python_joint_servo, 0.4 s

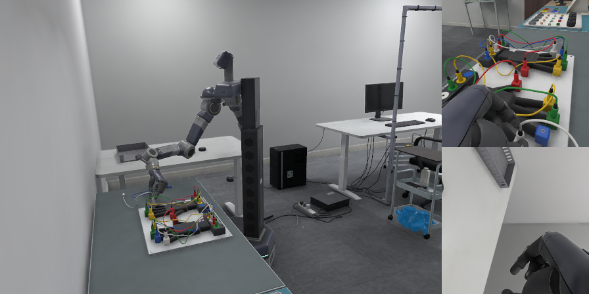R joints 94 42 -37 136 50 -105 -42, 322 -446 1075, 20 -61 -77, 95 31 0, 12, tips 15 28 124, 15 65 126, 6 44 74, -10 40 67, -21 39 60. L joints 49 40 32 59 -65 -69 111, 172 775 836, 6 55 -84, 98 -17 -5, 7, tips 14 -32 125, 16 -63 126, 7 -45 63, -10 -43 56, -22 -41 51. Torso joints 580. Base. Camera -679 2016 1451, 35 -90 -25, -93 -35 -4
right.servo_j([1.636, 0.741, -0.641, 2.374, 0.870, -1.831, -0.733])
right.gripper.move(0.012)
right.move_thumb(0.015, 0.028, 0.124)
right.move_index(0.015, 0.065, 0.126)
right.move_middle(0.006, 0.044, 0.074)
right.move_ring(-0.010, 0.040, 0.067)
right.move_little(-0.021, 0.039, 0.060)
left.servo_j([0.857, 0.693, 0.565, 1.026, -1.132, -1.206, 1.946])
left.gripper.move(0.007)
left.move_thumb(0.014, -0.032, 0.125)
left.move_index(0.016, -0.063, 0.126)
left.move_middle(0.007, -0.045, 0.063)
left.move_ring(-0.010, -0.043, 0.056)
left.move_little(-0.022, -0.041, 0.051)
torso.move(0.580)
base.move(0.000, 0.000, 0.000)

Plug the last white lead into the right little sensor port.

right.move_index(0.014, 0.065, 0.125)
right.move_ring(-0.010, 0.040, 0.066)
left.servo_j([0.870, 0.729, 0.587, 1.037, -1.084, -1.238, 1.868])
left.move_thumb(0.015, -0.030, 0.125)
left.move_index(0.015, -0.063, 0.126)
left.move_middle(0.007, -0.043, 0.071)
left.move_ring(-0.010, -0.041, 0.063)
left.move_little(-0.021, -0.040, 0.056)
